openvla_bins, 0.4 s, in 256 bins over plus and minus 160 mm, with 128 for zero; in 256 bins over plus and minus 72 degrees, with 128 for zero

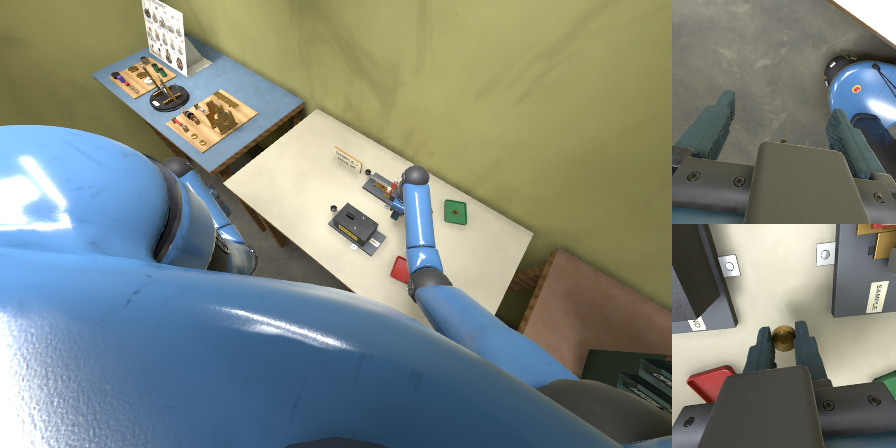R 235 -40 869, 0 44 90, 58 -73 36, 23. L -451 -56 839, 0 43 90, 93 34 -16, 94. Base. Camera 855, 0 -43 -90

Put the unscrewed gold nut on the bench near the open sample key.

200 132 158 128 136 146 0 128 128 128 128 128 128 255 128 128 128
